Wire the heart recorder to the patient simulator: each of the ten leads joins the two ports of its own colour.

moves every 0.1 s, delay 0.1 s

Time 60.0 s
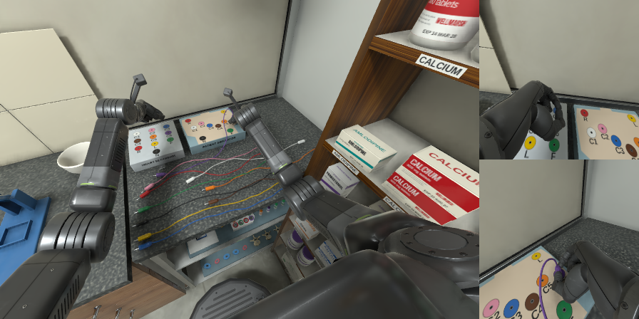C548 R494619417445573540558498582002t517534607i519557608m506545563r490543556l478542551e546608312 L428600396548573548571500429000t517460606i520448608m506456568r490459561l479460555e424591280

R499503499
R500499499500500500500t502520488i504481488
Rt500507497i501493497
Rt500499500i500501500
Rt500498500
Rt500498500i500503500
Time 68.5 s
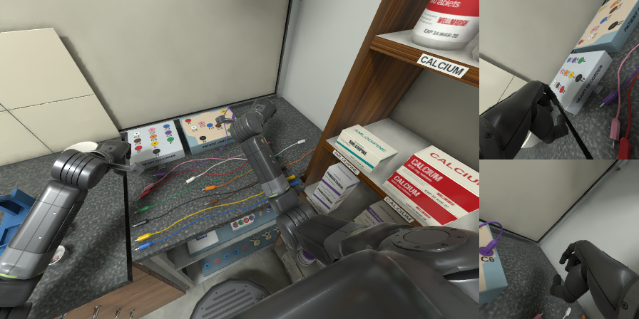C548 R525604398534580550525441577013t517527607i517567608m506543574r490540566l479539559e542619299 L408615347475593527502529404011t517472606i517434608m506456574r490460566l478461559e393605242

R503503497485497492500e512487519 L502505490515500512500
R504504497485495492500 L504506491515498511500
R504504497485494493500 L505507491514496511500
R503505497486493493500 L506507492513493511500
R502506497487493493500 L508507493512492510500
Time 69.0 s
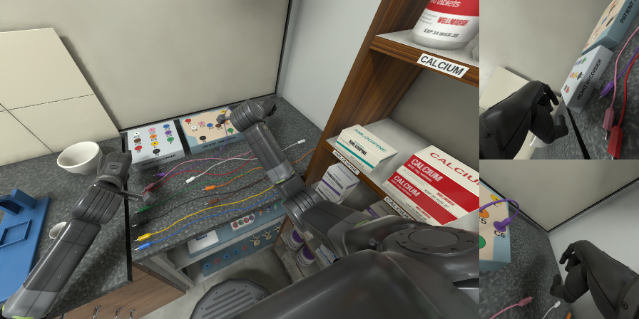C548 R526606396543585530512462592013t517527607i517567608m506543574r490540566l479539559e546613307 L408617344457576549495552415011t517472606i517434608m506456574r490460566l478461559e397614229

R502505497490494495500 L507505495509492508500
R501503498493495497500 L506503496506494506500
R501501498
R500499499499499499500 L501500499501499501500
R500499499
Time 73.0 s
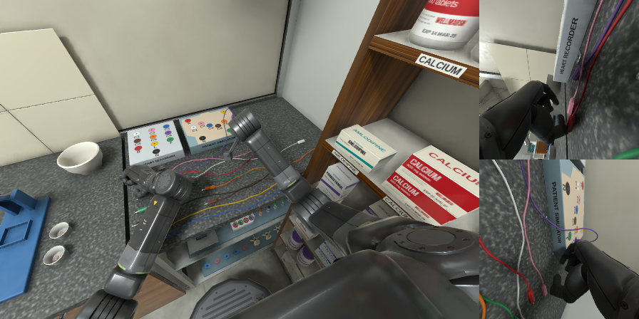C548 R512620385555576535433515572013t517527607i517567608m506543574r490540566l479539559e552614306 L413628333428568485548532418011t517471606i517434608m506456574r490460566l478461559e432623249

Lt504502501
hold
Re492504496
Re482508490 Lt505502501
Re475510486
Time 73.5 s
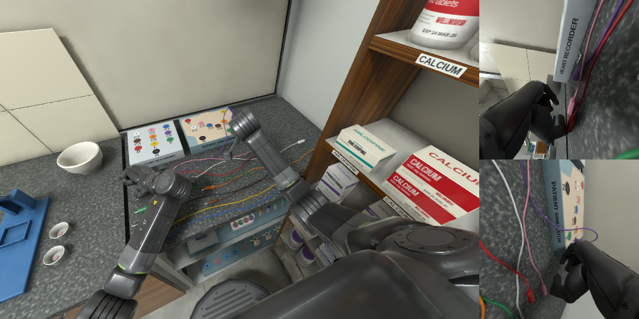C548 R512620385555576535433515572013t517527607i517567608m506543574r490540566l479539559e551615305 L412628333428568485548532418011t517472607i517434608m506456574r490460566l478461559e432623249

Re473508485
Re481505489
Lt504501500
hold
hold
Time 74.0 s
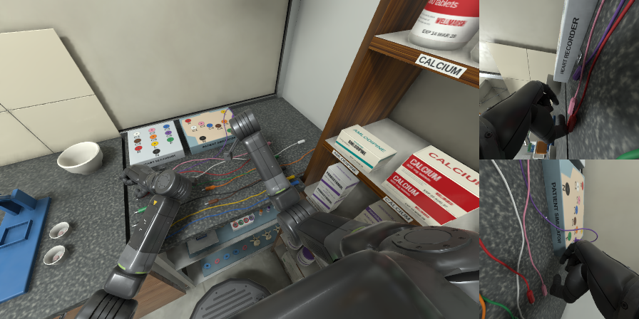C548 R512620385555576535433515572013t517527607i517567608m506543574r490540566l479539559e541618300 L413628333429568485548532418011t518472607i517434608m506456574r490460566l478461559e432623249

R505501502500498500500 L499505499499499500500
R510503503501495500500e520501502 L500507500496497499500
R517506505503491501500e535503499 L502507501493495498500
R520508505505490502500e538505494 L503507501492494498500t505502501
R517507505505492502500 L503506501494495498500
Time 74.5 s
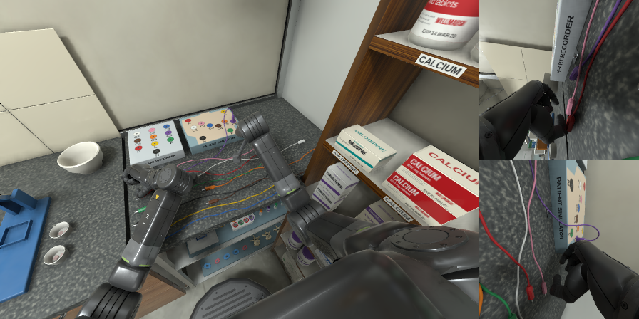C548 R516622387551575542427512567013t517527607i517567608m506543574r490540566l479539559e549619300 L413629333431569476552524418011t516471606i517434608m506456574r490460566l478461559e434622252

R511504503504494501500 L501505500495496498500e500494510
R505501501 Lt506502501
R501500500501499500500 L498504499
hold
Lt506502502
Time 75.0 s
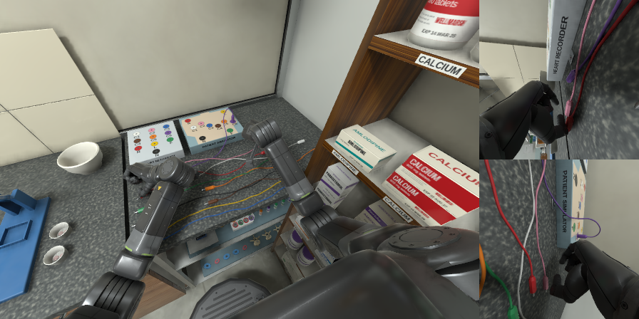C548 R520624388546574549422508562013t517527607i517567608m506543574r490540566l479539559e558621296 L414629333435569469557517419011t517472606i517434608m506456574r490460566l478461559e435619257

hold
Re491503496
Re481506492
R498499499e478507491
Re487504494
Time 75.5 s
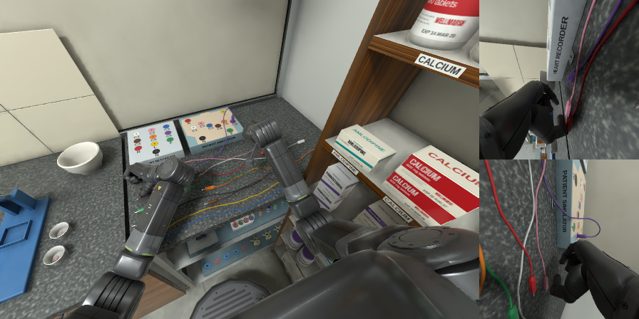C548 R520624388546574549422508562013t517527607i517567608m506543574r490540566l479539559e554622295 L414629333435569469557517419011t517472607i517434608m506456574r490460566l478461559e435619257

hold
hold
hold
R501500500503500501500 L501503500499498501500e499498504
R503501500506500502500e513504493 L504501502497496500500e500493511
R510504502509499503500 L510496505495494499500e503486520
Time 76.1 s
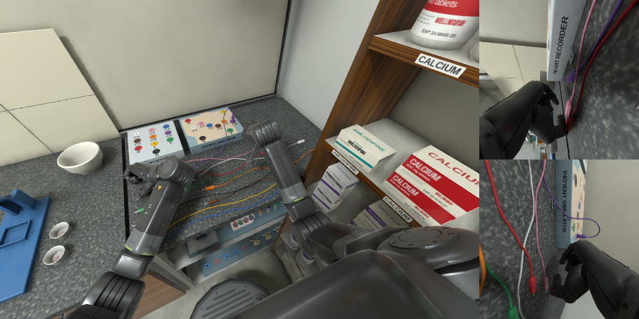C548 R521624388546573550422507562013t517527607i517567608m506543574r490540566l479539559e551623293 L414629333435569468557517420012t517472607i517434608m506456574r490460566l478461559e435618258

R516506504511497504500 L514492507494493498500e505481525
R518506505509496503500 L515493508495494498500t503500500e506482523
R516504504506496502500 L513495506496495499500t497499499e506486518
R509501502 L507498502t495498499e504492510
R503500499501499500500
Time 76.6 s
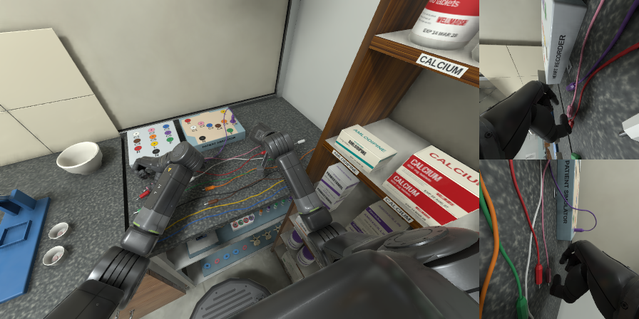C549 R527626391540567562419494558013t517527607i517567608m506543574r490540566l479539559e562625286 L421626336441567455566508425013t522473607i517434608m506456574r490460566l478461559e437611268

hold
hold
hold
hold
hold
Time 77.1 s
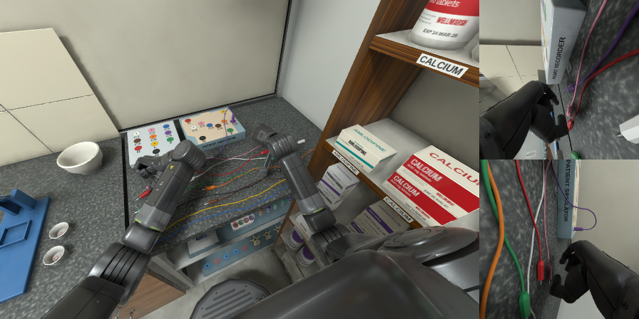C548 R528627391539567563419493558013t517527607i517567608m506543574r490540566l479539559e563625286 L421626336441566454566507426011t518472607i517434608m506456574r490460566l478461559e438610268

hold
hold
R501499499501502500500t500501500i500499500 L499500499500498499500
R502501500500505500500 L500502500500496499500e500495505
R504503501500508500500 L500503500500494500500e503494507
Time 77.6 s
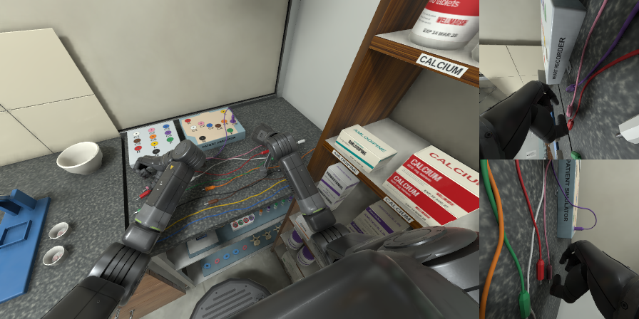C548 R529626391540567563419493558012t517528607i517567608m506543574r490540566l479539559e563625286 L421627336442567454567507426011t518472607i517434608m506456574r490460566l478461559e438610269

R504503501500510500500 L500505500500493500500
R504506501500509500500 L500508500500494500500
R503509500500507500500t500502500i500497500 L500510499500496500500
R502510500501505500500t501504500i501495500 L500510498e499498502
R500508499i501495500 L500507499501499500500e496498501
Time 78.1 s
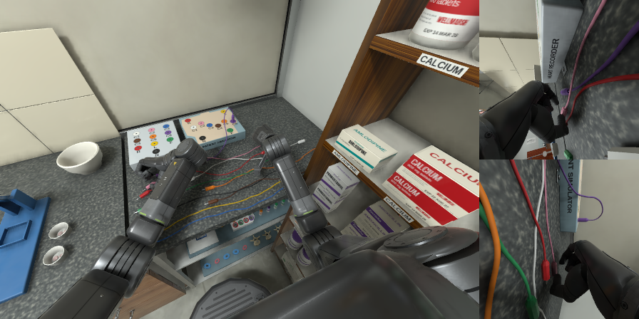C549 R531630392548567556428493569011t517529607i517566608m506543574r490540566l479539559e557626284 L422630336447566448574507433011t518472607i517434608m506456574r490460566l478461559e440607271

Ri500495500 L499503499e497498501
R500502498t500502500i500495500 L499502499
Rt501502500 Lt501500500
R499501499t501502500i500499500 Lt501498500i500503500
Rt502501499i501497498 Lt501499499i500502499m500500499
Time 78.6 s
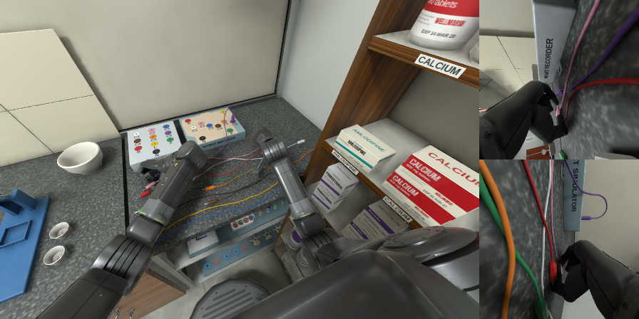C548 R532632392549567556430492571003t516533606i518559609m506543574r490540566l479539559e556627283 L422632337447567448575508434011t516472606i517434608m506456574r490460566l478461559e439607272

Rt502504497i502493496m500500497r500500497l500500498 L498501499t502495499i501505498m500500498r500499498l501500499
Rt502507496i502491495l501500497 Lt502492497i501507497m500500497r500500497l501500497
Rm500500497r500500497 Lt502493498m500500497
Rt502508497i501491496m500500497r500500497l501501497 Lt502493498i501505498m500500497r500500497l501500497
Rt502508496m500500497r500500497 L498500500t502494498i501505498m500500497r500500497l500500498e496498502
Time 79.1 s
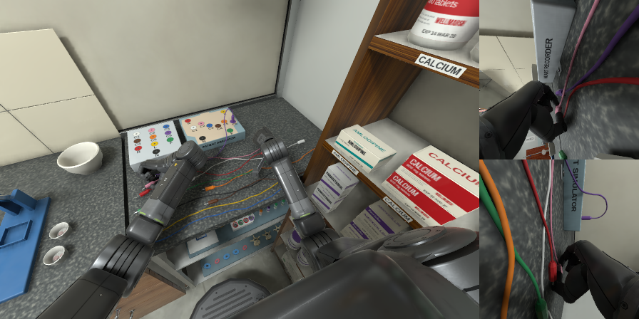C548 R532632392549567556430492571002t517534606i519558607m507543571r490540563l479539557e556627283 L422633337447567448575507434002t517466604i518441606m506457571r490460564l479461557e439607272

Rm500500497l500500498 Lt501494498i501506498m500500497l500500498
Rm500500497r500500497l500500498 Lt501493498i501507498m500500497r500500497l500500498
Lt501493498m500500497l500499498
Rm500500497r500501497l500501498 Lt501492498i501508497m500500497r500500497l500499498
Lt502492497m500500497r500499498l500499498
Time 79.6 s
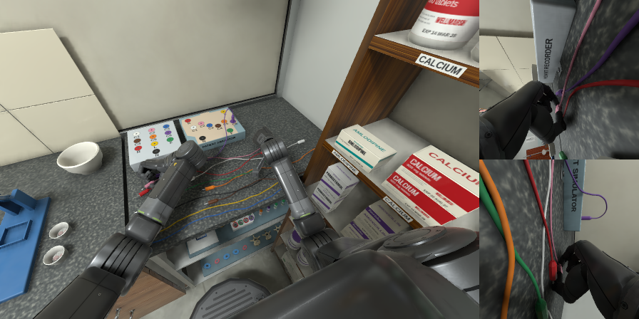C548 R531632392549567556430492571001t517534606i519558608m507543567r490540559l479540553e556627283 L422632337447567448575507434001t517465605i518441607m507456567r491460559l479460554e438606272

Li502509496
R499499499m500501498r499501499l500501499 L499499499
R496491499499500501500e506496508 L498495499502501498500m500499499r499499499l500499499
R492481500497501504500e507493516 L497489500505503496500
R485470501496503509500t501506497i501493497m500501499r500501499l500501499e493490523 L495483503509506495500
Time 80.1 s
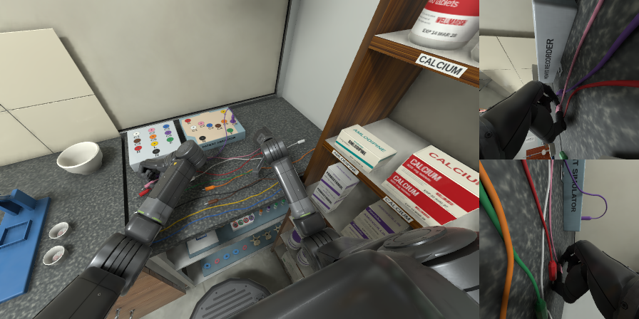C548 R531632392549567556430493571002t517534606i519557608m507544564r490541557l479541552e557627284 L422632337447567448574507434001t517465605i519441608m507456564r491459558l479459552e438607272

R477465501493505513500t500503498i500496498e484488528 L493481505512509494500t501491496m500499499r500499499e477504491
R472465503492507515500e481484531 L492481507513511493500e475504490
R470469504492507515500m500500501e483481532 L490482509513511492500
R469473506492506516500l500499501e487479531 L490481513513511491500
R469476507492506516500e491478531 L490479517513510489500
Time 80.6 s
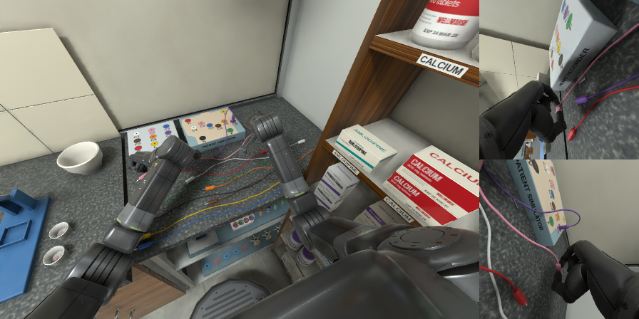C548 R520617393537582543439487578002t518534607i518557608m507545563r490542556l478542551e551620298 L419624341450581471564513425002t518465606i519441608m507455562r490458556l478458551e428609267

R470479508492506516500e493478528 L490478521512508488500
R470480508492506516500e488479524 L489478524511506486500
R470481509492505517500e488479521 L488478527509503484500
R468484509492505517500e491479520 L488479529508501483500
R470486509492505516500t500504497e492480518 L489480530508499483500e497479518
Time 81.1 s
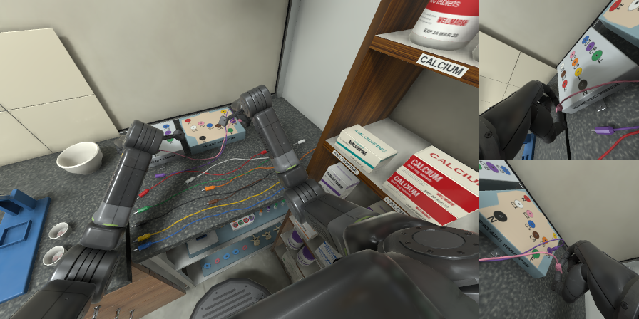C549 R503607397515595527452483586002t518534607i518557608m507545563r490542556l478541551e546609312 L414614354468595494558515420002t518465606i519441608m507455562r490458556l478458551e423606268

R470488509492505516500t500503498e490481515 L490482529507498483500e491475517
R470489509493504517500e492481514 L491484529507497483500e486471516
R470491509493504517500e496481513 L491485528508496483500e489472514
R472493510492505517500t500504497e497481513 L492487528508495483500e497477513
R472495510492505516500t500505497i501494498e493484510 L493488528509495483500
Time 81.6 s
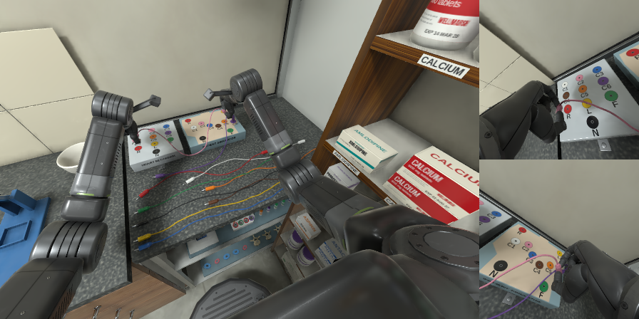C549 R486602401489598513464484592002t518534606i518557608m507545563r490542556l478541551e542598319 L410606370498600506564506424002t518465606i519441608m507455562r490458556l478458551e419593277

R473497509492505516500t500506496i501494497l501501500e492486509 L494490527510496484500
R473499508493505517500t500505497m500500499r500501500l501501499e494487508 L495492526511496485500
R474501509493506517500t501504498i501495498e494488506 L496495526512496485500
R476503509492506516500t501505497i501494497e489490503 L497498526512497485500
R477507509492506516500t501504498i501495498 L499502525513498486500
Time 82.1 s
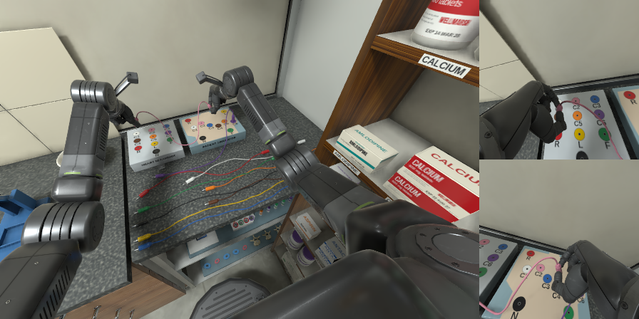C549 R471601406461592501477489597002t517534606i518557608m507545563r490543556l478542551e539591324 L408602385525594523570499429002t518465606i519441608m507455562r490458556l478458551e421584282

R479511508493506516500t500503498i501496498 L500506524514499487500
R482516507493506516500t500504498i501495498 L501513521515500488500
R485520506493506515500t500503498i501496498m500500501l500500501 L502519518515501489500
R491521504495504511500 L502523511511501493500e498503498
R495519501498503507500l500499501 L501521505506500496500e497502498
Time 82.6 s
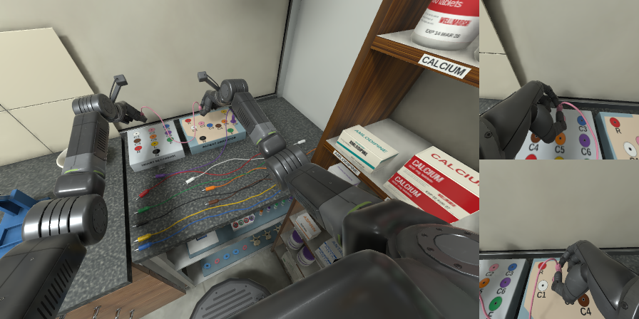C549 R460608411437577495489498599002t517534606i519557608m507545563r490543556l478542551e532590323 L409606398545578544571499429002t518465606i519441608m507455562r490458556l478458551e422582283

R499511499 L500513500
L501505499501500499500
R500497499 L501498499501500500500
R500498499500500500500 L500498498
hold
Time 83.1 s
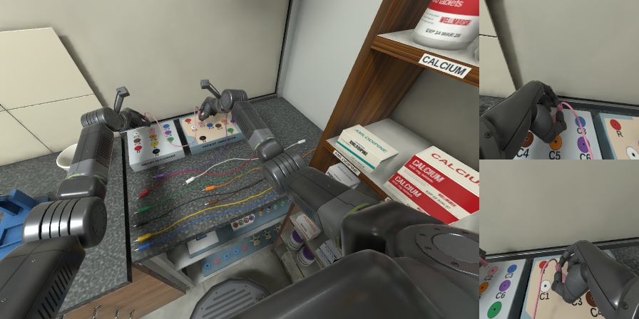C549 R459613411432573495492500600002t517534606i519557608m507545563r490543556l478541552e531592321 L410612400549573548570500429002t518465606i519441608m507455562r490458556l478458551e422583283

L500500498500499500500
R500500498501500500500 L501500498500497501500
R500501498503500500500 L501500498499493502500
R501504498504500500500 L502501497499490502500e502506498
R501505499503500500500 L502502498499488502500
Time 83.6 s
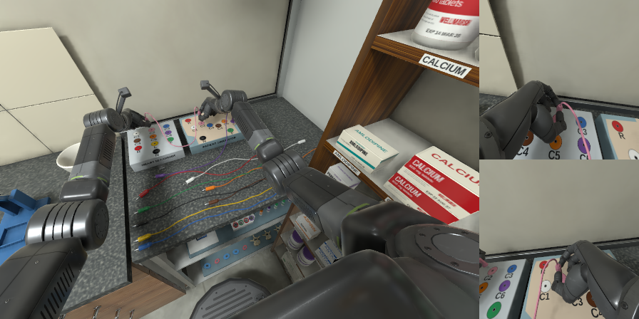C549 R458613411432573496492498600002t517534606i519557608m507545563r490543556l478541552e531593321 L409612400545574550574501432002t518465606i519441608m507455562r490458556l478458551e423585282

R501505499 L501505498500491502500
R500504499501500500500 L501507499500495501500
R500504499 L500507498
R500503498 L501505498
R500503498 L500503498
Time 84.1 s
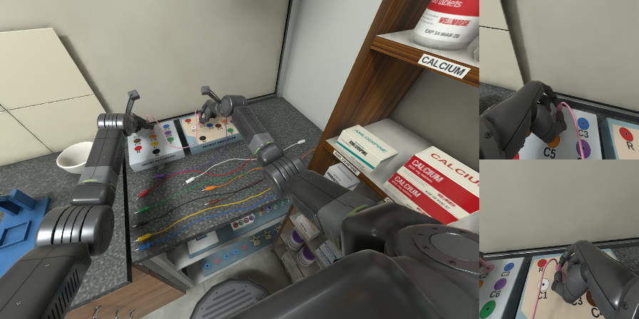C549 R458616412432573498492495600002t517534606i519557608m507545563r490543556l478541552e532594320 L409616400537575554582502442002t518465606i519441608m507455562r490458556l478458551e424588281

R500502498 L500503499
R500501499
R500501499
L500501498
Rt500504497
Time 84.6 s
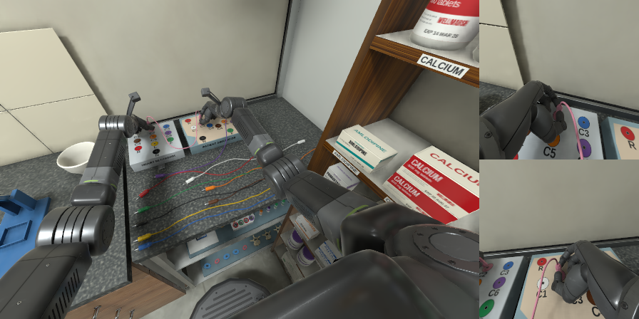C549 R458618412432573498492495600002t517534606i519557608m507545563r490543556l478541552e531595320 L409617401537575555582502442002t518465606i519441608m507455562r490458556l478458551e424588282

Rt500505497i500495498
Rt501506496i501494497l500500499
Rt501507496i501493496m500500499
Rt501509495i502490495 Lt501489495i501511494r500499500
Rt501515492i503485492m500500501l501500500 L500500499t501484492i502515491m500500501
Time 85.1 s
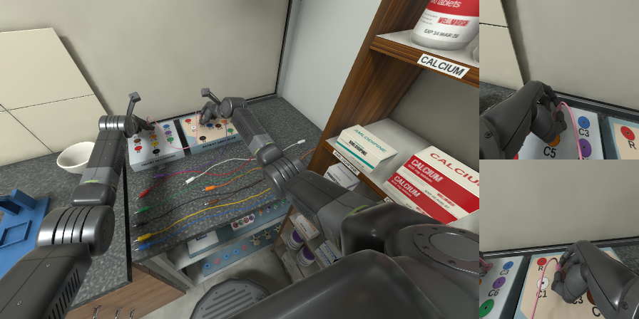C549 R458618412432573498492495600002t518534606i519558608m507545563r490543556l478541551e531595320 L409617401537575555582502442002t518465606i519441608m507455562r490458556l478458551e424588282

Rt501516491i503484491m500500501 Lt502484491
R500501499t501517490i503483490 L500501499t502483490i504516490
R500502499m500500499 L500502499i502516490
R500503499 L500503499
R500503499 L500504499
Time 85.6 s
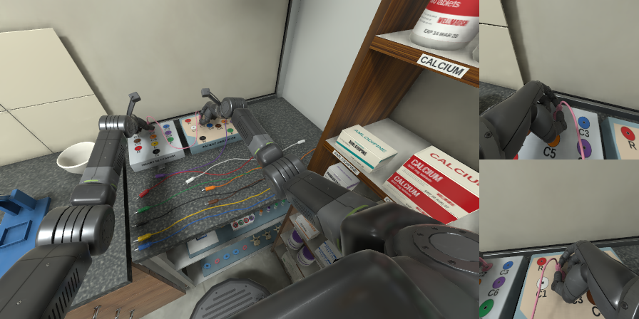C548 R458618412432573498492495600002t518534606i519557608m507545564r490543556l478541551e531595320 L409617401537575555582502442002t518465606i518441608m506455563r490457556l478458551e424588282

R500504499 L500504499
L500505499
R500504500
hold
hold
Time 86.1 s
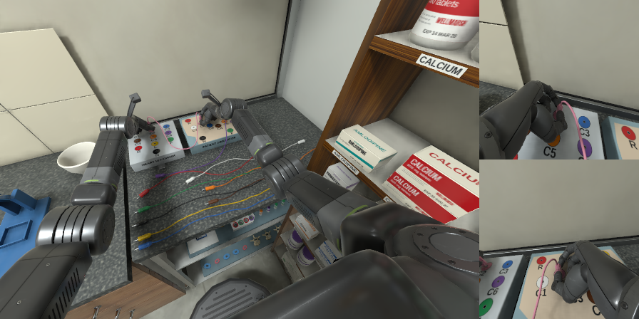C548 R458619412432573498492495600002t517534606i520557608m507545563r490543556l478541551e531595320 L409618401537575555582502442001t519465606i520441608m506455563r490457556l478458551e424588282

R500501499
hold
hold
hold
hold
R500500499 L500500498
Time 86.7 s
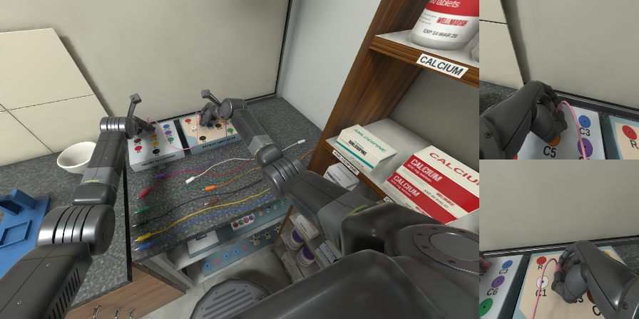C548 R458619412432573498492495600002t518534606i520557609m507545563r490543556l478541551e531595320 L409618401537575555582502442001t519465606i520441608m506455563r490457556l478458551e424588282

R500499499t501513492i501487492 L500499498t500487493i501512493m500500499
Rt500505498i500495498 Lt500496498i500505498m500500499
Rt500499500i499500500 Lt500501500i501500500m500500501
Rt500498500i499502500 Lt501501500i501499500m500500501
Rt501497500i500503500 Lt500502500i500497500
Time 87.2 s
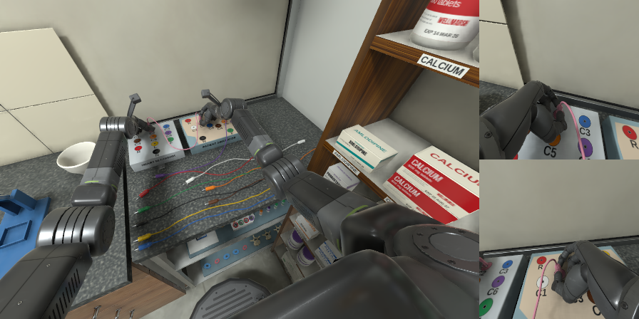C549 R458619412432573498492495600002t517534606i520557609m507545563r490543556l478541551e531595320 L409618400537575554582502442002t519465606i519441608m507455563r490457556l478458551e424588282

Rt500497500i500503500 Lt500503500i500497500
Rt500495501i499506500m500500502r500499501l500499501 Lt500505501i500496500
Rt500497500m500499506r500500503l501498503 Lt500503500i500497500m500500501r500500501l500500501
Rt500500499i499503499m500498507r500499504l500498505 Lt499501500i499498500m500501505r500501502l500502504
R501498499t500502499i499501499m500499507r500497505 Lt499500500m500502507r500502506l500501503
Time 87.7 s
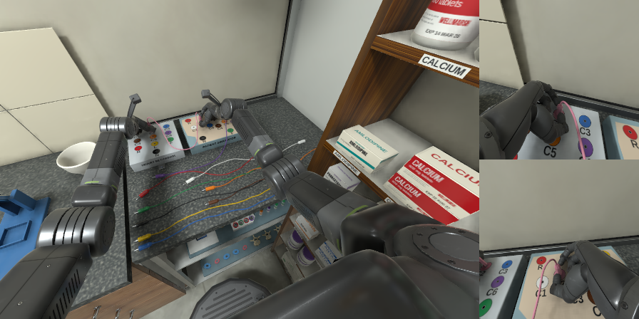C549 R458619412432573498492495600011t518528607i519563609m507545565r490543557l478540552e531595319 L409619400537575554582502442009t519470607i519437608m506455564r490457556l478458551e424588281

R501497499t500502500m500500506r500498506 L500497498i499500500m500501508r500501504l501502505
R500491498497500500500i499500500l501500502 L500492499501500498500i499500500l500500503
R500485497495500500500 L500487499502500497500m500500503r500500502l500500503
R500486497r500500502l501500502 L500488499502500497500m500500502l500500502
Rl500500502 Lr500500502
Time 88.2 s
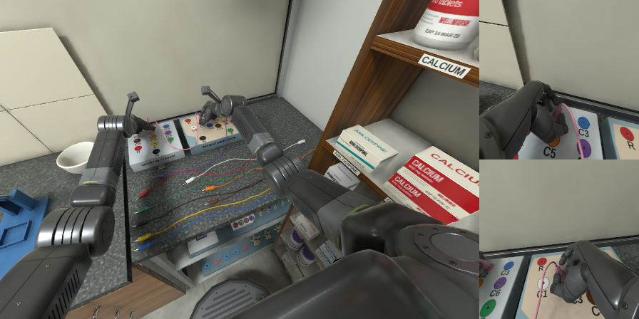C549 R458616411432573496492499600009t518530606i518564608m507544574r490541565l479539557e531594320 L409616400538574555582501442009t518470607i518436608m506456573r490459562l478460557e424588281

Lr500500502
Ll501500501
Rt500502500i500497500l500500501 Lt499497500i500503500r500501502l501501501
R499498498t500505500i501495500 Lt499495500i500505500r500501502
Ri501495500 L501499498i501505500l500500501
Ri501495500 Lt500497500i501505500
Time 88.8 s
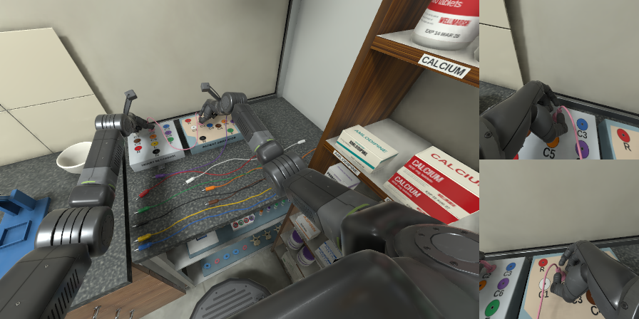C549 R459615411432573495492500600006t518532607i518562608m507544574r490540566l478539559e531593321 L409615400539573556582500442005t517468607i518438608m507456574r490460565l479461559e424588281

R500499498i500495500 Li500505500
Rt500501500i500497500 Li500501500
Rt501506496i502492495m500500499r500500499l501500499 Lt501494496i501508495m500500499r500500499l500500499
Rt502515490i504484489m500500497r500500497l501500497 Lt503484489i504516488m500500497r500500497l500500497
Rt503522484i505478483 Lt503478484i505522483l501500497
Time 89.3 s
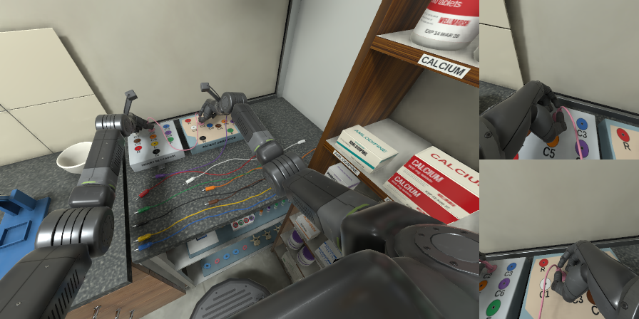C549 R458615411432573495492499600001t518534607i519558609m507544574r490540566l479539559e531593321 L409615400539573556582500442001t517466607i518442608m507456574r490460566l479461560e424589281

Rm500500497r500500497l501500497 Li505521484m500500497r500500497
R500500499t503525483i505477483m500500497r500500497l501500497 L501499498t503476483i505523483m500500497r500500497l501499498
R501501499m500500497 L501500499m500500497l500500498
R501503499m500500497r500500497l500500498 L501502499m500500497r500500497l500500498
R501506500m500500497r500500497l500500498 L500505499m500500497r500500497l500500498
